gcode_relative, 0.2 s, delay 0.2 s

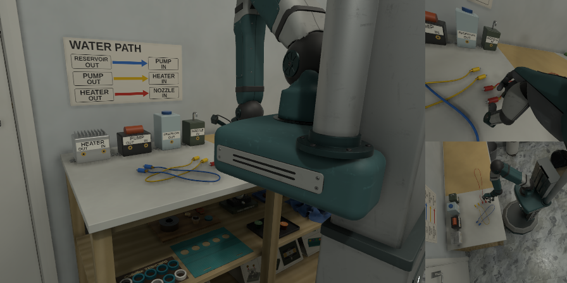R 435 -137 38, 30 24 -92, 62 -79 0, 21, tips 16 21 106, 17 72 107, 6 43 73. Base. Camera -191 512 338, 69 -68 -25, -70 -72 2

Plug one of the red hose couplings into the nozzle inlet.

G91 G1 X0.0 Y0.0 Z0.0 A0.0 B0.0 C0.0 S23.7
